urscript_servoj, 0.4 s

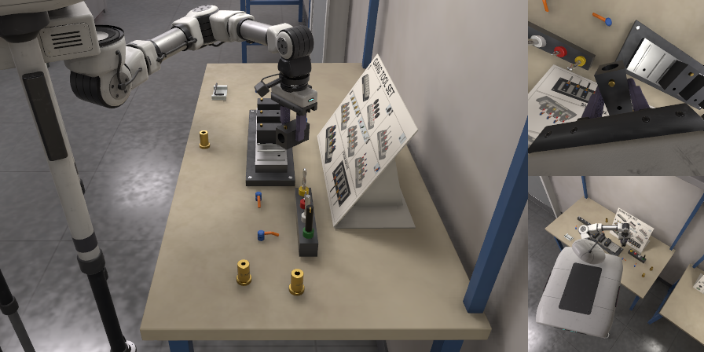R joints -35 94 80 116 82 97 83, 641 -170 1022, 1 0 -100, -26 97 0, 40. Torso joints 685. Base. Camera 141 -1068 1610, 35 74 -57, 90 -43 0
servoj([-0.6109, 1.6426, 1.3976, 2.0263, 1.4394, 1.6972, 1.4538])
rq_move(162)
set_torso([0.685])
set_base([0.000, 0.000, 0.0000])

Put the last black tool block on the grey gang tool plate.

servoj([-0.8459, 1.5568, 1.4424, 2.1684, 1.5192, 1.6902, 2.0591])
rq_move(186)
set_base([0.000, 0.000, -0.0001])
